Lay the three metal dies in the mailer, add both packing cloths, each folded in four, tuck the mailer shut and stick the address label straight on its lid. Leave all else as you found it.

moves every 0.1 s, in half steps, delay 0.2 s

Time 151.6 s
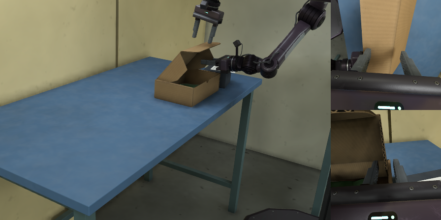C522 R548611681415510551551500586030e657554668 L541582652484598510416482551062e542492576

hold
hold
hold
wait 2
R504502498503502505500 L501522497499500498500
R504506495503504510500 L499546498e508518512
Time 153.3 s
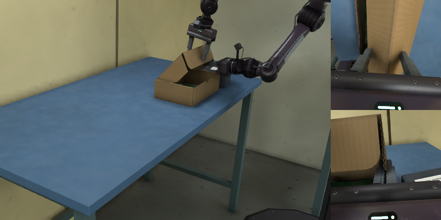C522 R548612680415505552552500585002e655555664 L537601655485599509416483551062e547501581

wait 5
R502496499500500500516
hold
hold
hold
hold
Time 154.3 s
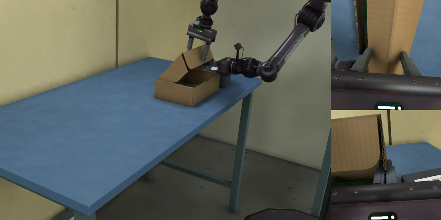C522 R548612680415506552552500585002e655555664 L536601655485599509416483551062e547501581

hold
R512500492498496496500e505494518
R528502481495488491500
R543502474494482488500
R548502471493478486500
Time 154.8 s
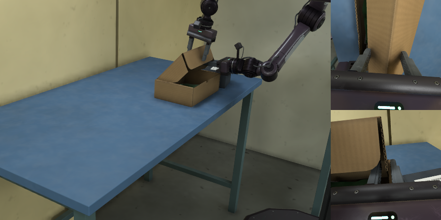C522 R549612679414507551551500586018e656555666 L537601655485599509416483551062e547501581

R545498486499478485512
R540494513511476483500
R535494529520476481500
R535494534520476481500
R540494526521476485500
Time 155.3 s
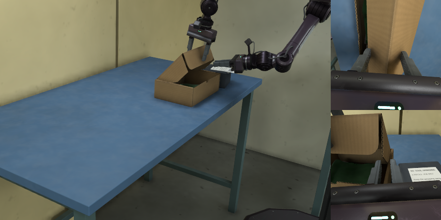C522 R561612677408520534534495594020e669547683 L537601655485599509416483551062e547501581

R545494517527476491500
R547494509529476499500e515470526 L502506495503498505500
R551494503530478501500 L507516492509498513500
R555496501530478502500 L511524490513500520500
R554496500530478502500 L511526490514500522500
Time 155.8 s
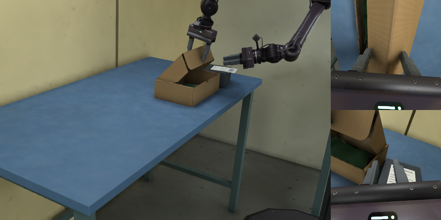C522 R572610683405525518510470595030e677535695 L537602654484598509416481550062e547501581

R554496500530478502500 L511526490514500522500
R554498500530478501500 L512526492513500520500
R554498500530478501500 L510524493512500519500
R554496500530478502500 L508524494510500515500
R542498499523484502500 L506518495507500510500
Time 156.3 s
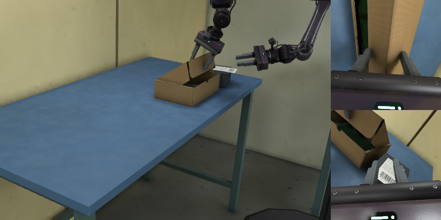C522 R587610684402520504492444583030e683529699 L540609653465592521421460547062e546506576

R520498499510492502500
hold
L499500498500500500500
hold
hold
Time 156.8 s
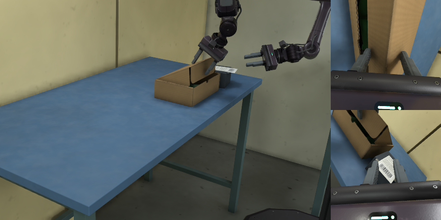C522 R596610684402519495483432571030e685526700 L541612652458587525425451544063e546508576

hold
hold
R498500496
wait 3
R524498499513492500500 L501506497497500495500
R548498498525482501500 L503514496495500489500
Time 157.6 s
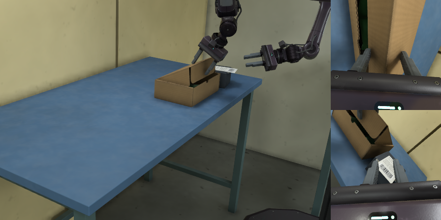C522 R595610684402519495484432571030e685526700 L541612652458587525425451544062e546508576

R558498499530478502500 L503514496491500487500e506500512
R555498501530478502500 L503512496490500485500
R555498501530478502500e505482509 L501510497492500484500
R554500500530476501500 L503508496493500486500
R553500498530478501500 L501504497495500491500
